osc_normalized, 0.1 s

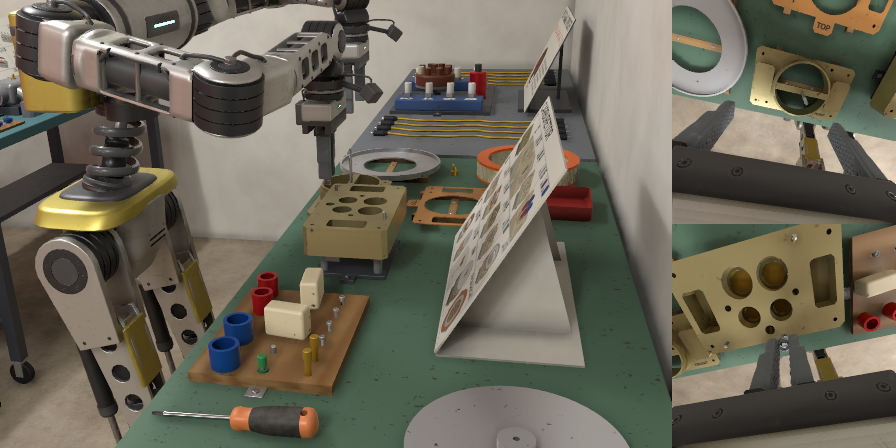R 380 -9 168, 0 -1 -100, 1 -100 1, 13. L 355 323 213, 0 0 -100, 2 -100 0, 110. Base. Camera 693 -1163 529, -24 90 -36, 97 24 -4

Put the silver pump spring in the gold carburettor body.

[-0.005, 0.042, -0.059, 0.000, 0.000, 0.000, 0.81, 0.000, 0.000, 0.000, 0.000, 0.000, 0.000, -1.00, 0.000, 0.000, 0.000]
